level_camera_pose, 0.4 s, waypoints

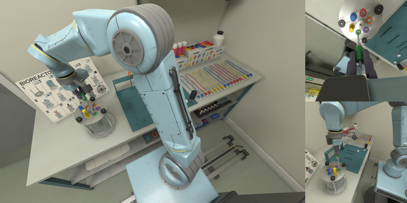R -309 383 343, -1 100 0, 26 1 97, 15. Base. Camera 710, 0 78 63, 100 0 0
R423596336499600500526501597015 B500500500

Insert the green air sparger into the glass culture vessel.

R423608336499600500526501597000
